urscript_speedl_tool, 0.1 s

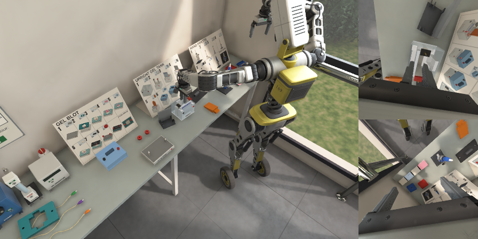R 533 727 1399, 0 100 0, -94 0 -34, 110. L 25 1003 1055, -1 100 0, -66 -1 75, 22. Base. Camera 1163, 0 75 66, 100 0 0

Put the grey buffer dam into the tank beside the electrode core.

speedl(in_tool([0.000, 0.000, 0.000, 0.00, 0.00, 0.00]), a=5) # right
rq_move(0) # right
speedl(in_tool([0.236, 0.078, -0.019, 0.05, 0.05, 0.39]), a=5) # left
rq_move(171) # left
set_base([0.000, 0.000, 0.00])
